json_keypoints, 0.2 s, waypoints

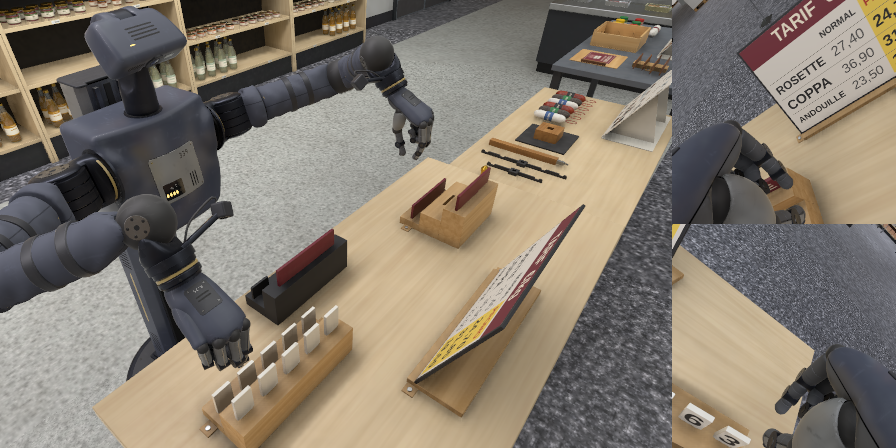R 575 -296 218, 0 0 -100, 99 -10 0, 7, tips 15 31 125, 15 62 126, 6 44 74, -10 40 66, -21 39 60. L 558 300 271, 0 0 -100, -100 0 0, 8, tips 15 -31 125, 16 -63 126, 7 -44 74, -10 -40 66, -21 -39 59. Camera 924 -545 758, -44 66 -61, 83 55 0
{"right": {"points": [574.5, -295.4, 338.2, 561.3, -294.3, 218.2, 587.8, -297.0, 218.2], "thumb": [15.1, 31.2, 124.6], "index": [15.3, 61.8, 125.6], "middle": [6.3, 44.0, 74.1], "ring": [-10.0, 40.2, 65.9], "little": [-21.5, 39.1, 59.6]}, "left": {"points": [557.3, 300.3, 390.8, 543.6, 300.2, 270.8, 571.4, 300.2, 270.9], "thumb": [15.0, -30.6, 124.7], "index": [15.6, -62.8, 125.8], "middle": [6.6, -44.1, 73.9], "ring": [-9.9, -39.9, 65.7], "little": [-21.4, -38.9, 59.2]}}

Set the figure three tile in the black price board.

{"right": {"points": [574.7, -295.4, 320.1, 561.3, -294.2, 200.1, 588.1, -297.0, 200.1], "thumb": [15.1, 31.0, 124.6], "index": [15.1, 62.4, 125.7], "middle": [6.3, 43.7, 73.8], "little": [-21.3, 39.1, 59.7]}, "left": {"points": [557.4, 300.4, 390.7, 543.7, 300.3, 270.7, 571.5, 300.2, 270.7], "thumb": [15.0, -30.4, 124.8], "index": [15.0, -62.8, 125.8], "middle": [6.6, -44.1, 73.5], "ring": [-9.9, -39.7, 65.3], "little": [-21.2, -38.9, 59.3]}}
